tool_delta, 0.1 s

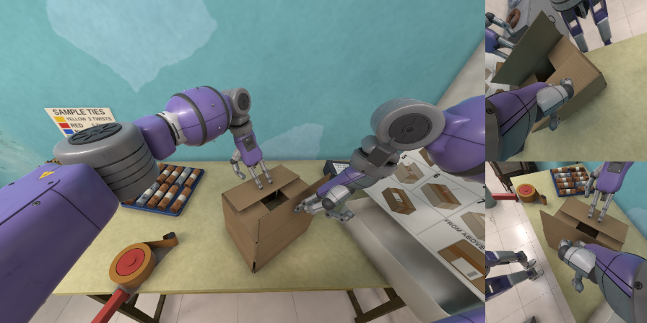R 203 313 177, 17 81 -57, -52 56 65, 0, tips 54 91 68, 29 147 93, 5 33 83, -16 149 92. L 6 350 440, -8 87 48, -55 -44 71, 0, tips 55 -91 68, 20 -144 97, 6 -33 83, -18 -146 97. Base. Camera 577, 0 60 80, 100 0 0

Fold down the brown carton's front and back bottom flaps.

R506485476499500499500t500500500i499500501m500500500r498497503 L501497507499500499500t500500500i505496495m500500500r500499499 B500500500
